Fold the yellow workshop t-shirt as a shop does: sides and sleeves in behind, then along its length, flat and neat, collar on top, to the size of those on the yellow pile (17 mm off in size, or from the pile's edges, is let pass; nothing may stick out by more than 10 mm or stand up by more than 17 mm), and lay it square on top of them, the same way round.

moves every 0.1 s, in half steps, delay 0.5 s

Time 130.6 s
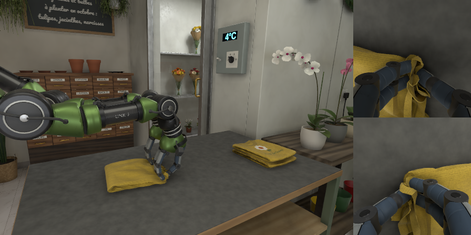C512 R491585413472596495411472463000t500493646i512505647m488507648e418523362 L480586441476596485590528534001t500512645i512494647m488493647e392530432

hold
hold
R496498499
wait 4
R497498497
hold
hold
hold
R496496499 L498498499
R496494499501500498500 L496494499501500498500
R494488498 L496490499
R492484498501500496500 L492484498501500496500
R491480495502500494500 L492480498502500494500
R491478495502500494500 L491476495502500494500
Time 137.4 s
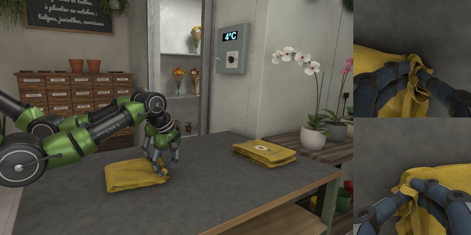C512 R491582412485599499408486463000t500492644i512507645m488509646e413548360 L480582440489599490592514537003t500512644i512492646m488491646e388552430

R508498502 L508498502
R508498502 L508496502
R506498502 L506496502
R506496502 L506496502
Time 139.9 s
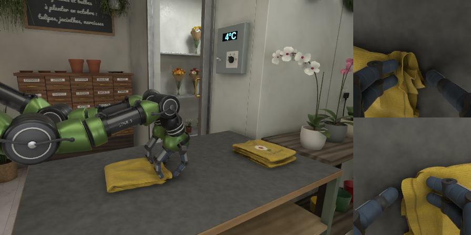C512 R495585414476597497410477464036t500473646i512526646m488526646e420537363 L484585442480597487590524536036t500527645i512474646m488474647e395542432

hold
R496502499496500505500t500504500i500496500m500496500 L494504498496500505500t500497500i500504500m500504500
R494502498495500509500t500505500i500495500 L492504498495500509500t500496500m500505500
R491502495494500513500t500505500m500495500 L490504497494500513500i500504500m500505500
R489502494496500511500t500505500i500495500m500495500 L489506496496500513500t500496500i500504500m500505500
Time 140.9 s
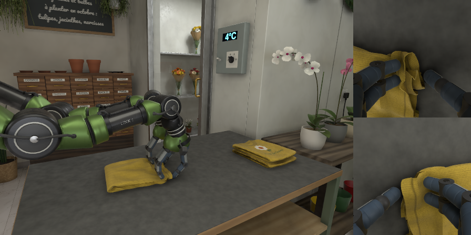C512 R495585414473596495410473464028t500477645i512522646m488522646e421534364 L484586442478596485589526536029t500523645i512477646m488478647e396540433

R496496499t500507498i500493498m500492498 Lt500485494i500513496m500513496
Rt500500502i500499501m500497500 Lt500495499i500505499m500508498
Rt500498503i500501502m500499501 Lt500499501i500502501m500505500
Rt500497503m500500501 Lt500500501i500500501m500503500
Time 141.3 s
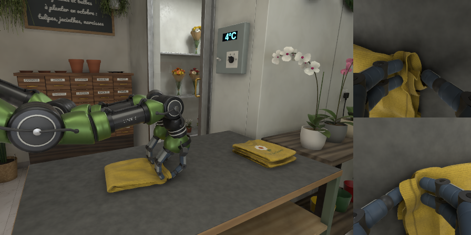C512 R494586413469595493412468465013t500485643i512516645m488516645e422531364 L483586442473595484588531536021t500519644i512481646m488482646e397538433

Rt500497502i500502501 Lt500501501i500499501m500501500
Ri500501501m500500501 Lt500501501m500501500
Rt500498502i500501501m500501501 Lt500502502i500499501m500500501
Rt500498502i500501501 Li500498501
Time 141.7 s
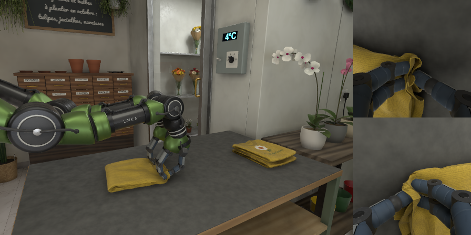C512 R494586413468595493412468465000t500495641i512508644m488509644e422530364 L483586442472595483588532536001t500509641i512491644m488490644e397538433

Rt500498501 Lt500502501m500499501
hold
Lt500502501
Rt500499501
R498498499501500496500t500498501i500502501m500502501 L497498497501500496500t500504501i500497501m500498501
R496496499504500489500t500489502i500511502m500511502 L497494497504500489500t500512502i500489502m500489502
R494494498506500481500t500479501i500521501m500521501 L495492496509500480500t500521502i500480501m500479501
R492492498510500476500t500477500i500523500m500523500 L492492498510500476500t500522501i500479500m500477500
R493494496510500474500t500479499 L492496498510500474500t500521500m500482499
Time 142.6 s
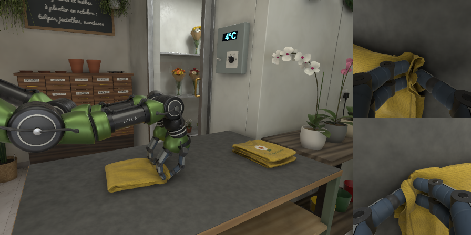C512 R494586413468595493412468465003t500489644i512510646m488510646e422530364 L483586442472595483588532536005t500512644i512488646m488490646e397537433

R493498496510500476500t500485499 L494498498509500478500t500516500m500491500
R495498496508500482500t500495500 L494498498508500482500t500506500
R493496496505500485500t500501500 L494498498505500485500t500501500m500499500
Rt500503500 L492498498t500497500
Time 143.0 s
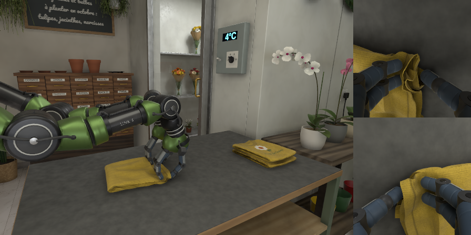C512 R494585413474596495410474464030t500476646i512524647m488524647e420535363 L483585441478597486590526536030t500523645i512475647m488477647e395541432

R494498498t500503500 L492500498502500494500i500499500
R494500498501500498500 Li500498500
hold
R496500499 L497500497
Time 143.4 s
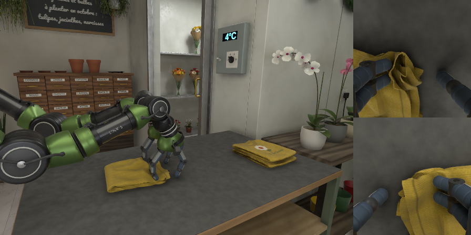C512 R493585413486599500408487463058t500460645i512535647m488535647e414547360 L482585441490599490592513537058t500540645i512465646m488464647e389550431

R498502499499500502500 L497500497499500502500m500499500
R498502499499500504500 L498502499499500504500
R498502499498500506500 L498502499498500506500i500499501
R499500497498500506500 L498504499498500506500
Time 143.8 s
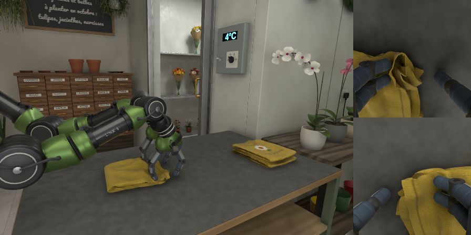C512 R493585413489599501408490463055t500463645i512535647m488535646e413550359 L482585441493599492592510537056t500538645i512465646m488465647e387553430

R499502497i500501500 L498504499498500506500m500499500
R499500497499500504500
Lm500498500
Rm500501500
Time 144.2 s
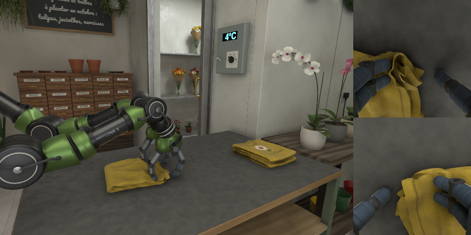C512 R493585413488599501408489463055t500463645i512535647m488535646e413549360 L482586441492599491592511537056t500538645i512464646m488465646e387553430

Ri500501500 Lt500499500
hold
Li500499499
hold
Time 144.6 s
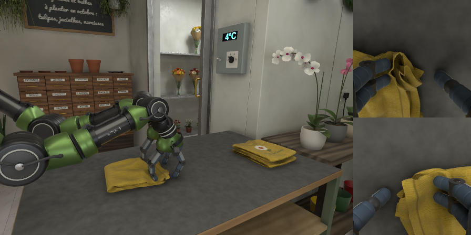C512 R493586413486599500408487463055t500463645i512536647m488535646e414548360 L482586441490599490592513537056t500537645i512464647m488464646e388552430

Rt500503500i500497500m500497500 Lt500497501i500503500m500503501
R494500498499500502500t500512500i500488500m500488500 L492502498499500504500t500488500i500512500m500511500
R492500498498500506500i500488500 L490502497498500508500t500488500m500512500
R490500497498500508500t500502500i500498500m500499500 L487502496497500510500t500498500i500501500m500501500
R490498497498500508500t500505499i500496499m500496499 L489502496497500510500t500496499i500503499m500504499
R489500494498500508500t500508498i500493499m500493499 L489502496495500509500t500492498i500506499m500507499
R489500494498500508500i500493499 L489502496495500509500t500490498i500507499m500508499
R489498494495500509500t500506499i500495499 L489502496495500509500
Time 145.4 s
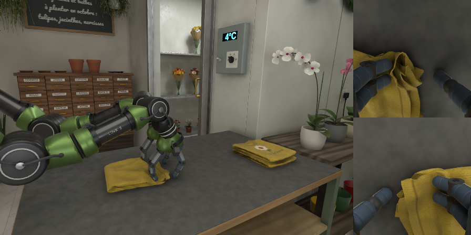C512 R493586413485599500408486463049t500467646i512533647m488532647e414547360 L482586441489599490592513537050t500535646i512468647m488467647e389551430

R490498497495500509500t500504499i500495499m500496499 L489500496498500508500t500495499i500504499m500505499
R492498498t500503500m500497500 L492498498498500506500i500504499m500505499
R494498498499500504500t500501500i500498500m500499500 L494498498499500504500t500497500i500503500
Rt500499501i500500501 Lt500499501m500502500
